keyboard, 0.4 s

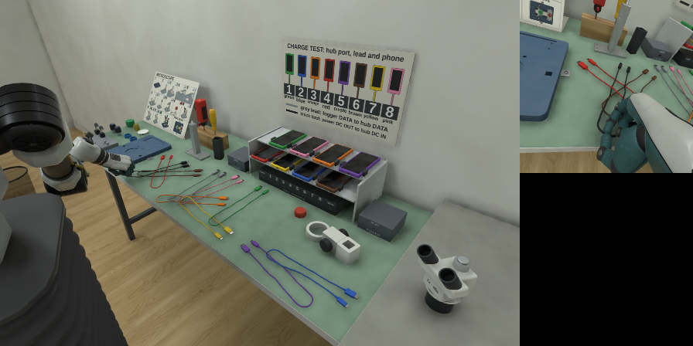R -589 668 1104, -12 95 28, 92 0 40, 0, tips 17 37 105, 20 51 107, 7 43 69, -10 40 61, -21 40 56. Base. Camera 1442, -2 52 85, 100 4 0

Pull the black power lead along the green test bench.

> d6 r55 w10 q3 thumb 0 4 -2 index 0 -4 -2 middle 0 1 -3 ring 0 1 -2 little -1 0 -2
